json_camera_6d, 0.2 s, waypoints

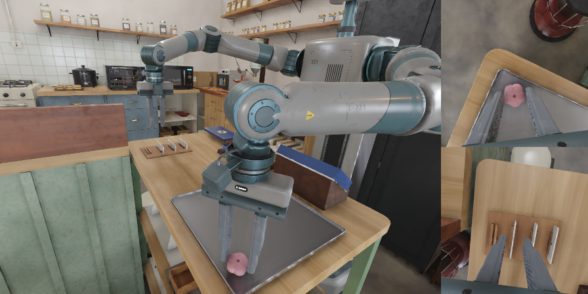R -258 -94 878, -5 93 35, 85 -15 50, 30. L 32 193 374, -5 94 35, -91 -19 38, 40. Base. Camera 345, 5 -93 -35
{"right": {"position": [-0.258, -0.094, 0.878], "rotation": [-0.517, -0.326, 0.791, 0.855, -0.147, 0.498], "gripper": 0.030}, "left": {"position": [0.032, 0.193, 0.374], "rotation": [-0.419, 0.298, -0.858, -0.907, -0.190, 0.377], "gripper": 0.040}, "base": [0.000, 0.000, 0.000]}

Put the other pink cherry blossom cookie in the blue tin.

{"right": {"position": [-0.258, -0.095, 0.878], "rotation": [-0.517, -0.327, 0.791, 0.855, -0.146, 0.498], "gripper": 0.030}, "left": {"position": [0.036, 0.145, 0.393], "rotation": [-0.463, 0.290, -0.838, -0.885, -0.205, 0.419], "gripper": 0.038}, "base": [0.000, 0.000, 0.000]}
